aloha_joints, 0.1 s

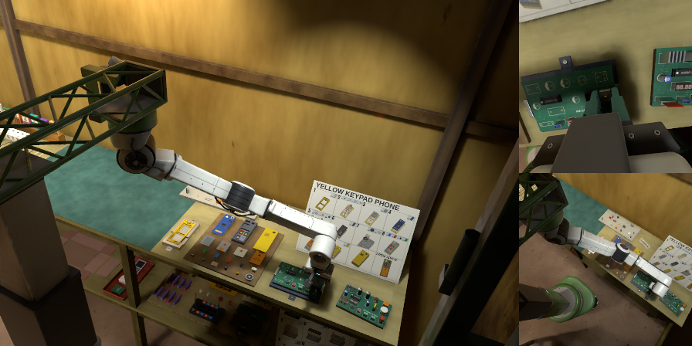R joints 52 56 58 38 -31 -80 -89, 555 -589 890, 25 1 -97, 4 -100 0, 23. Torso joints 592. Base. Camera -507 -770 2084, 76 32 -57, 43 -90 7
[0.911, 0.984, 1.010, 0.661, -0.540, -1.397, -1.551, 0.24, 0.592, 0.000, 0.000, 0.000]

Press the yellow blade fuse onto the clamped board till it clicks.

[0.899, 0.984, 1.015, 0.688, -0.541, -1.416, -1.556, 0.24, 0.592, 0.000, 0.000, 0.000]
